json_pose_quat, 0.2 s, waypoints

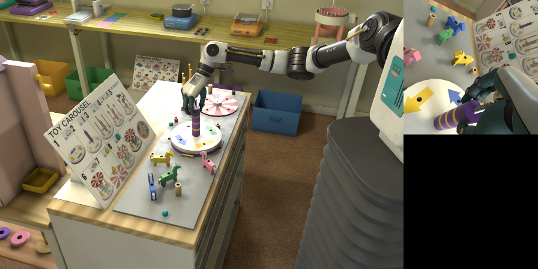R 458 -513 948, 0 -1 -100, 78 62 -1, 25, tips 15 25 124, 24 64 126, 6 65 125, -10 41 61, -21 40 55. Base. Camera 560 622 1652, -9 -81 -58, -99 11 0
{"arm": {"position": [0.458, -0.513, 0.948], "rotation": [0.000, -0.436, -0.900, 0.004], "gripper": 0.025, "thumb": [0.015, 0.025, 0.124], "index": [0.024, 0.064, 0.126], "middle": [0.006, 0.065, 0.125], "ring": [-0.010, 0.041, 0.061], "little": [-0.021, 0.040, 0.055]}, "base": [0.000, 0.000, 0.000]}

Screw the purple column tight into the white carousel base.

{"arm": {"position": [0.457, -0.514, 0.948], "rotation": [0.001, -0.588, -0.809, 0.000], "gripper": 0.010, "thumb": [0.016, 0.031, 0.123], "index": [0.024, 0.060, 0.125], "middle": [0.006, 0.061, 0.124], "ring": [-0.010, 0.041, 0.059], "little": [-0.021, 0.040, 0.054]}}
